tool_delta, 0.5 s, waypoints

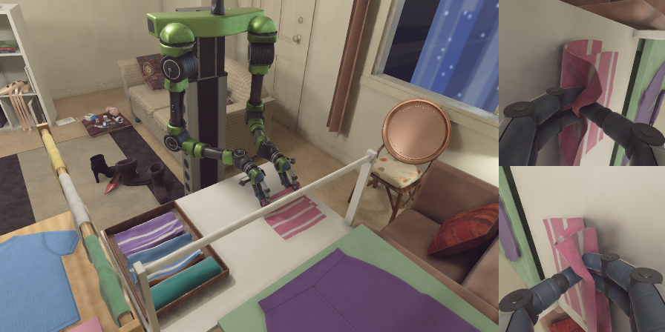R 122 945 1027, 45 66 -60, -33 75 57, 0, tips 0 -6 143, 12 8 145, -12 10 145. L 250 944 1120, 45 66 -60, 39 -75 -53, 0, tips 0 6 142, 12 -6 145, -12 -6 145. Base. Camera 1004, 3 59 80, 100 -5 0

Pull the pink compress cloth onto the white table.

R503541491499500500500t500515492i500487494m500487495 L501458492501500500500t500487493i500512495m500512495 B500500500
